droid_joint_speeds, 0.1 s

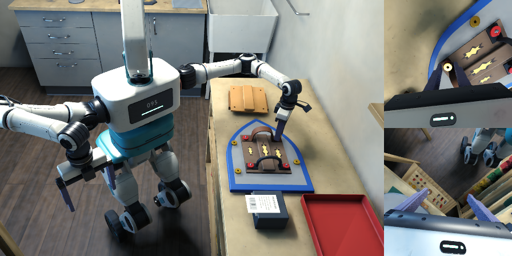R joints -9 123 27 109 -54 93 -149, 359 -359 1004, 0 0 -100, 0 100 0, 128. L joints 98 76 -90 89 -88 98 37, 437 487 862, 0 0 -100, 40 -92 0, 39. Torso joints 240. Base. Camera 1015 -493 1829, -58 47 -66, 61 79 2

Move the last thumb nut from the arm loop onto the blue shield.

[0.00, 0.00, 0.00, 0.00, 0.00, 0.00, 0.00, 0.00, 0.00, 0.05, 0.01, 0.11, -0.07, -0.04, 0.32, 1.00, 0.000, 0.000, 0.000, 0.00]
